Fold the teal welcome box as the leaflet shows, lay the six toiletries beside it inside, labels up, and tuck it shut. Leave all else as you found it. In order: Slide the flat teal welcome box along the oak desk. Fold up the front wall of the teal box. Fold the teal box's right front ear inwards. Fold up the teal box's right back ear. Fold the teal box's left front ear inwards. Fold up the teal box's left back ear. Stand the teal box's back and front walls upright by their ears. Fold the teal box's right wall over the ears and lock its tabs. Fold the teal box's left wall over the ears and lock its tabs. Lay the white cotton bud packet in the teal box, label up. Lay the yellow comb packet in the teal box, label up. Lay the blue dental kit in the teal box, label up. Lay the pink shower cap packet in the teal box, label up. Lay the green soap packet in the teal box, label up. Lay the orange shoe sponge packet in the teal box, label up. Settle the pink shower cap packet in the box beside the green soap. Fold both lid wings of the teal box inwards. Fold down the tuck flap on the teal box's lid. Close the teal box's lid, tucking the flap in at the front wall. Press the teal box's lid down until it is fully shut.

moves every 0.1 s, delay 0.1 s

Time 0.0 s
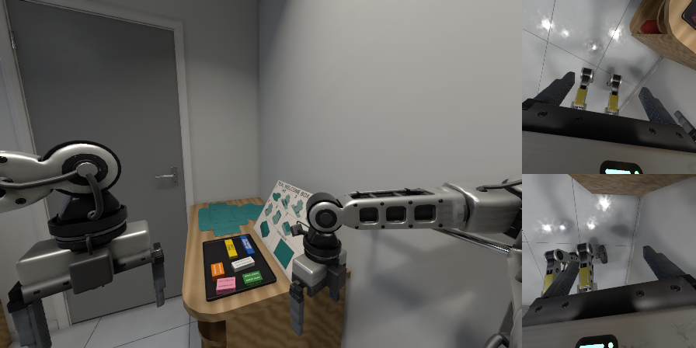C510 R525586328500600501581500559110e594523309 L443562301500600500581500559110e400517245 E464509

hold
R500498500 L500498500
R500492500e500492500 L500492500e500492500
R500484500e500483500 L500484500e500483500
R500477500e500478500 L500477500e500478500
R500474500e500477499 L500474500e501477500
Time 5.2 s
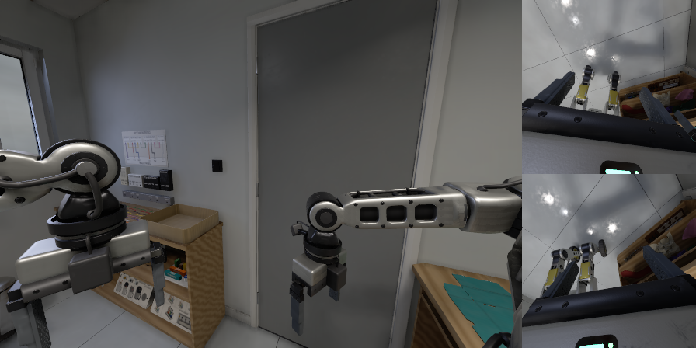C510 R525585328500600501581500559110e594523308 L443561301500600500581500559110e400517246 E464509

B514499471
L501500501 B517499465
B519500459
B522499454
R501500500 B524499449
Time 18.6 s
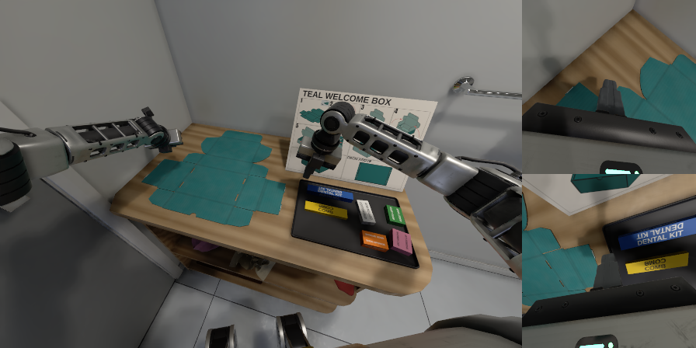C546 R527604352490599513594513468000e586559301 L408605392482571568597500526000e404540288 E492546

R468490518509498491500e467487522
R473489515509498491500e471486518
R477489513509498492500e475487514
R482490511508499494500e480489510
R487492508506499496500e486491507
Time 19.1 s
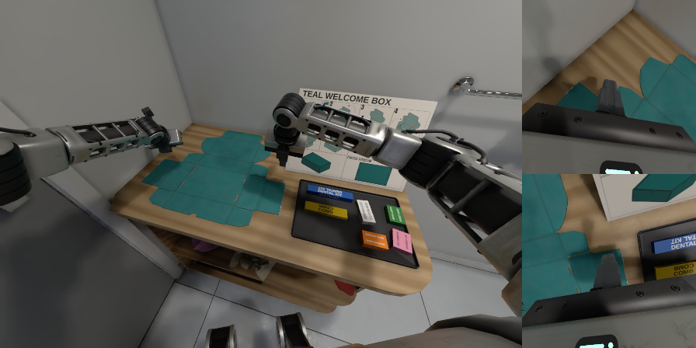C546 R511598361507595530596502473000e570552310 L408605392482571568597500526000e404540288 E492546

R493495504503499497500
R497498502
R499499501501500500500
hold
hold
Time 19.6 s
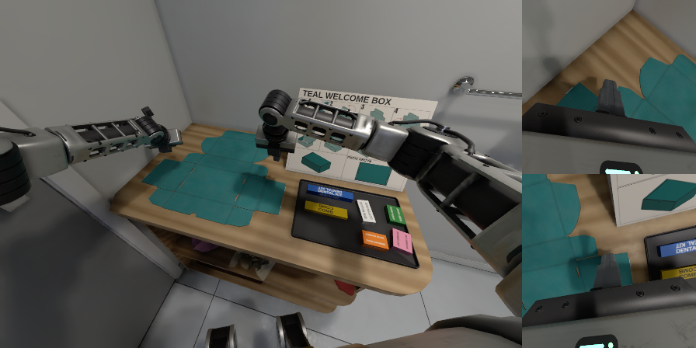C546 R508597362509594533597500474000e568550311 L408604392482571568597500526000e404540288 E492546

R500502500 L500503501
R500512501 L499515502
R500524503 L499527502
R500529504 L499532502
R499528504 L499530502
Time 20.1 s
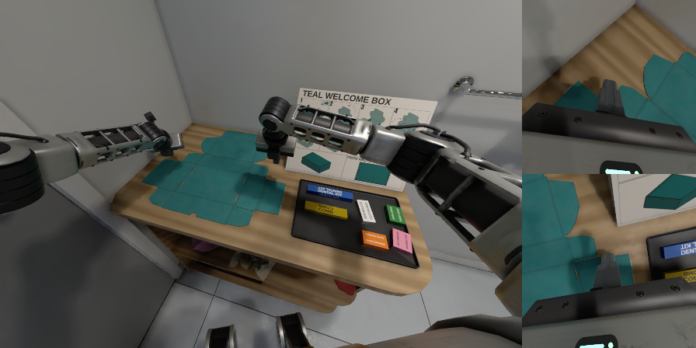C546 R508605363509594533597500474000e567554310 L407614392482571568597500526000e408547289 E492546

R499527503 L499524501
R500527503 L500517501
R500526503 L500509500
R500523502e496506498
R500518501
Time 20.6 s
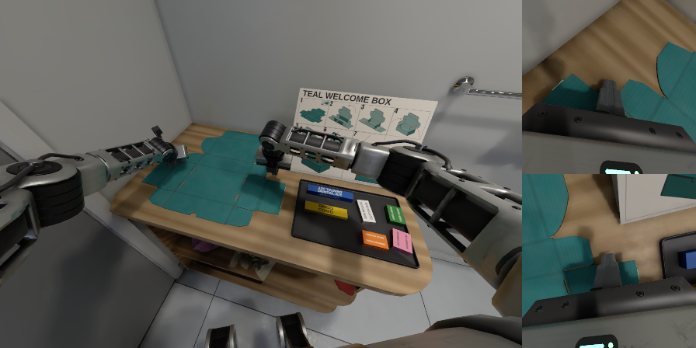C546 R508619365509594533597500474000e564560309 L407622393482571569597500526000e413553290 E492546

R500513500 L500501499
R498507495499500500500 L502501494e493491501
R497502489 L504501487e483487497
R496502482500499500500 L502501478499499500500
R497502476499498500500 L498501471499498500500
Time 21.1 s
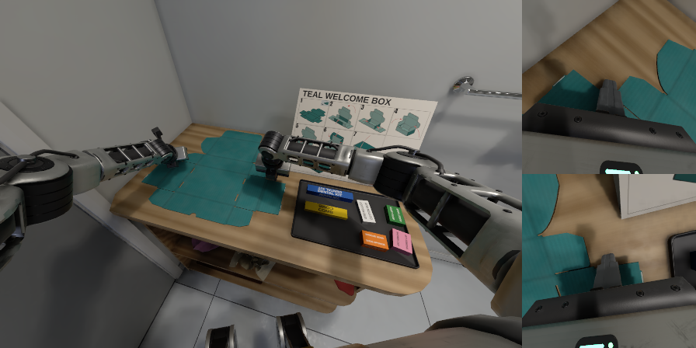C546 R508623362509594533597500474000e565562308 L408622389482570569597500526000e407548288 E492546

R498502475499498500500 L495503469499497500500
R498502477499498500500 L495503470
R498502479499498500500 L496503473499498499500
R498502481499498500500 L497503476
R498502483 L497503480499498500500
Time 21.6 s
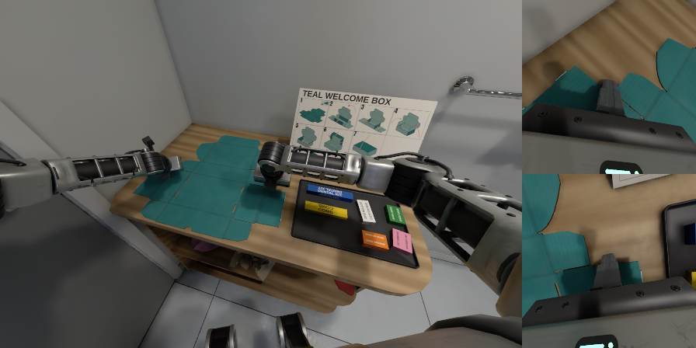C546 R506623351507594534598500478000e569564306 L406621374479570568595499530000e393545279 E492546

R499502486498499500500 L497503483e491497493
R499502490 L498503488
R498498493 L499500492498500500511
R493482493500499501500e500491504 L503484496496502500500
R486465491502499502500e498486507 L507469498492506500528
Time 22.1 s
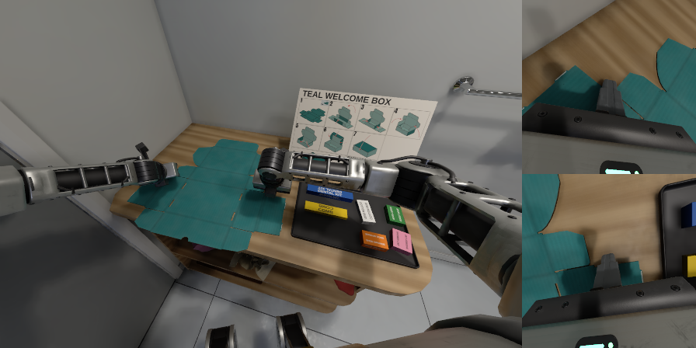C546 R505620344506594534598501480000e570563305 L406619367479572566595501530011e389542276 E492546

R474473478504498504500e491495505 L518475491487511499500
R463491464505497505500 L528493481481514499526
R458500458506497505500 L532502476479515499500
R457501457506497506500 L533503475479516499527
R457500456506497506500 L533503475479516499500
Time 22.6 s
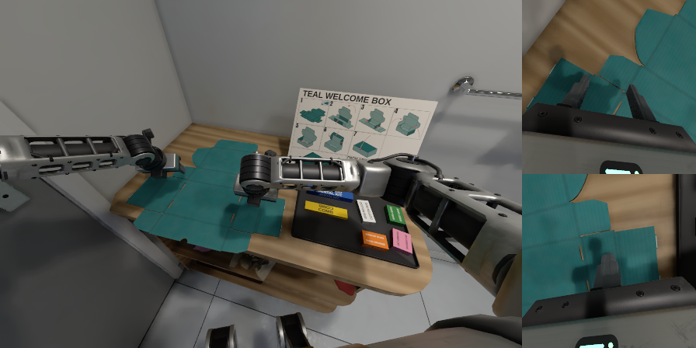C546 R488613328497591542598510485000e560567306 L418614359493589545600505507078e391531279 E492546

R458500457505497506500e465513495 L532503476479516499519
R458500457505496506500e462511494 L528508478482514498500
R458501457506496506500e460512490 L522514481485511499500
R460504459505497506500e460513486 L512517489491507500500
R464509464504498505500e464512484 L504517497
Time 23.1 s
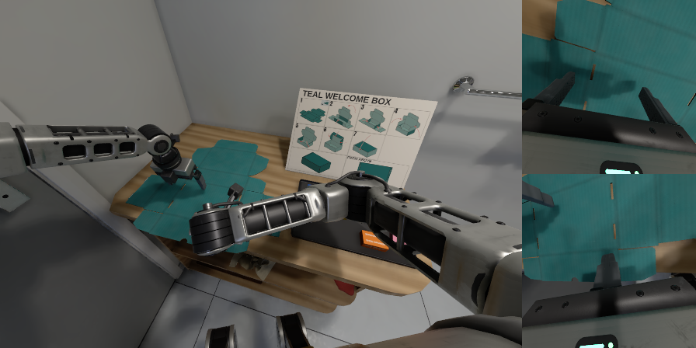C546 R465613304484585550597523493000e539574301 L433618347503599514598500480110e397533284 E492546

R473521474503498503500e475512484 L500516499
R484528484e486512486 L499513500
R493520493e495508493 L500508500
hold
hold
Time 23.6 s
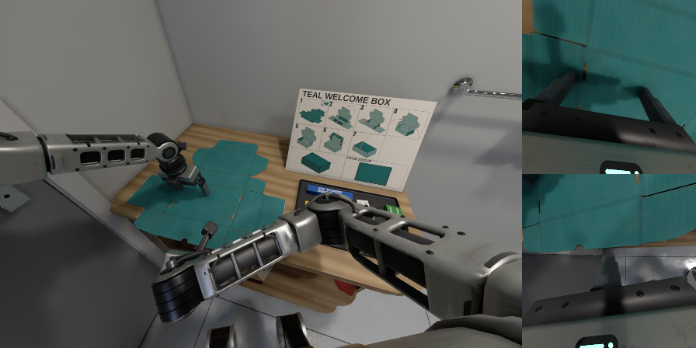C546 R454623294479582553596527496000e531578296 L433623347503599514598500479110e398536285 E492546

hold
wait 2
R500500502
hold
hold
R499501501
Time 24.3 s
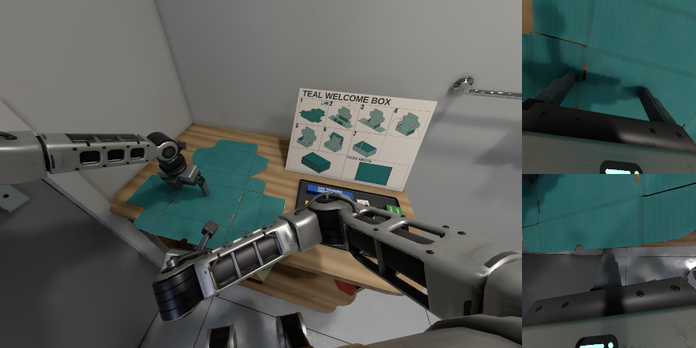C546 R454623294479582553596527496000e531578296 L433623347503599513598500479110e398536285 E492546

hold
R499502501
R498509501500501500500
R497516503
R498513507499501500500
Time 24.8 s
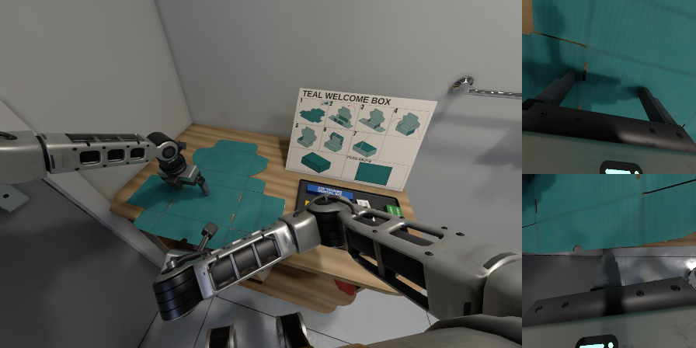C546 R453627295480582553596527495000e530579295 L433623347503599513598500479110e398536285 E492546

R501505511
R501493509
R501484506
R501481505e501491508
R502481508e501489508
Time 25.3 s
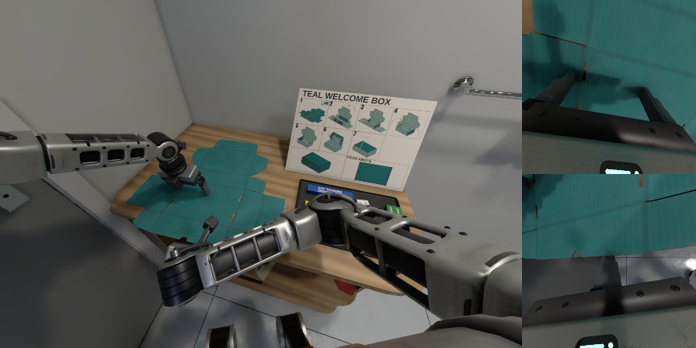C546 R454621298480583552596527494000e531577297 L433623347503599514598500480110e398536285 E492546

R502481512
R502482514
R502484517
R503486519
R504487521499500501500
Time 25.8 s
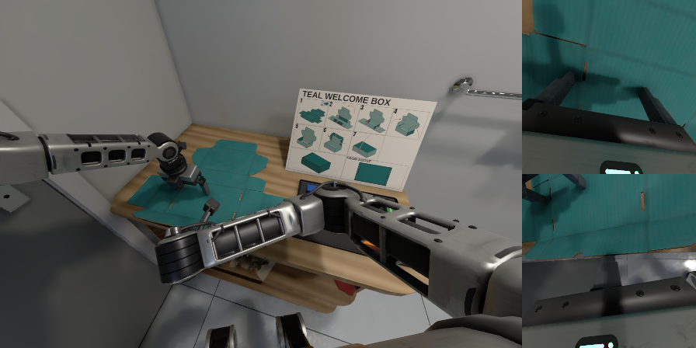C546 R455614304480583552596527494000e534573300 L434623348503599514598500481110e398536285 E492546

R505487522496501501500
R505491523494501501500
R505495524494500502500e514492509
R506500525494500502500
R506505525493501501500
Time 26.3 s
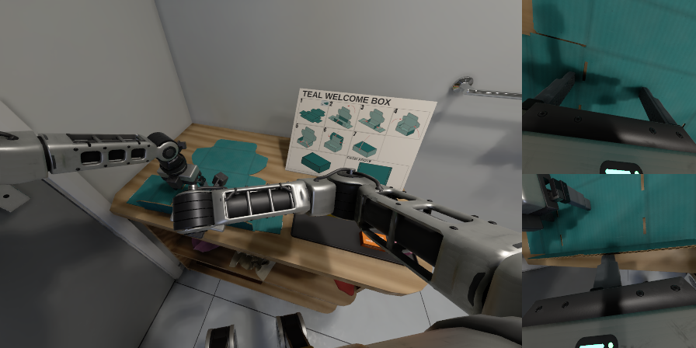C546 R457609315477587543595529492000e540569305 L434623348503599515598500481110e398536285 E492546

R506509524493501501500
R505511520494500501500
R504511514496500500500
hold
R500497493503501499500
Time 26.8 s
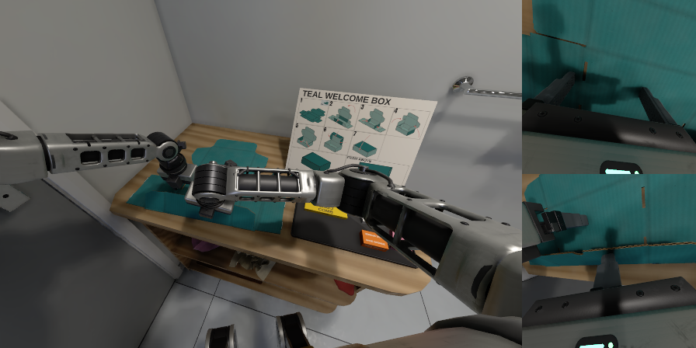C546 R459612323475590535595530489000e544569305 L434623348503599514598500481110e398536285 E492546

R497486479507500498500
R495479472508497496500
R496477471507492495512e486489504
R504485475502481492500e499486507
R512495480497471489511e512486509
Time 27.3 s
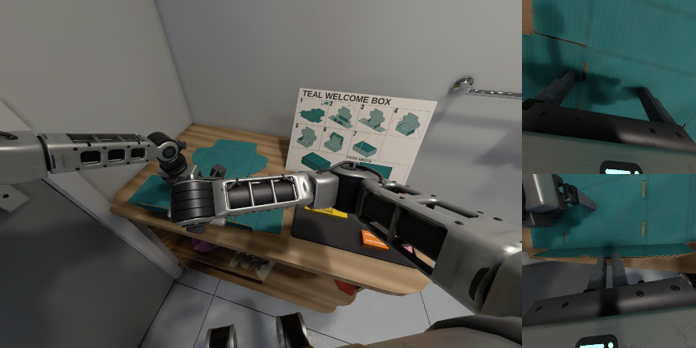C546 R459602310477588541597523507012e540566307 L434623348503599514598500481110e398536285 E492546

R516500484495467487500e517486509
R516500484494466487510e516486508
R517499484493465487500e513486507
R518500485494465487510e510486506
R518499485494466487500
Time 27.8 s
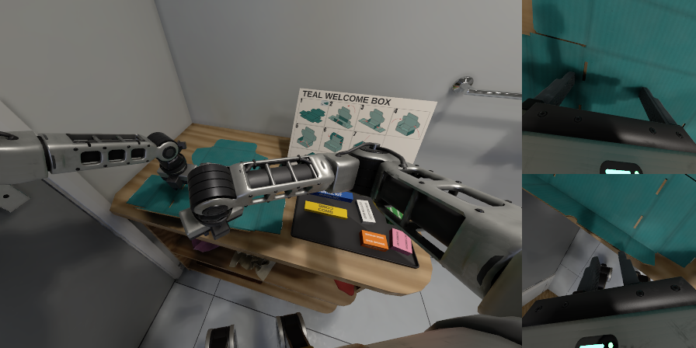C546 R469602300482597515572503569042e548558311 L434623348503599514598500481110e398536285 E492546

R518499485494466487510
R518501486494466487500
R518507487494468488503
R513524490496476491500
R508538494497485494500
